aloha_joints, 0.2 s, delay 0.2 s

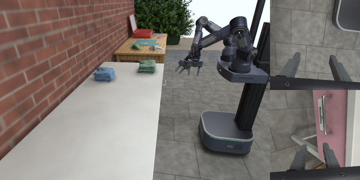R joints -11 62 7 105 -123 35 35, 543 -46 802, 57 2 -82, 82 0 57, 32. L joints 35 37 41 110 -55 56 -51, 433 243 900, 0 -1 -100, -100 -3 0, 60. Torso joints 531. Base. Camera 639 1654 1457, 18 -87 -46, -98 -19 -3
[0.617, 0.644, 0.719, 1.911, -0.961, 0.985, -0.883, 0.55, -0.195, 1.077, 0.127, 1.837, -2.146, 0.612, 0.614, 0.30, 0.531, 0.000, 0.000, 0.000]

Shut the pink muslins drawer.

[0.617, 0.644, 0.719, 1.911, -0.961, 0.985, -0.883, 0.55, -0.219, 0.930, 0.065, 1.910, -1.830, 0.478, 0.335, 0.30, 0.531, 0.000, 0.000, 0.000]
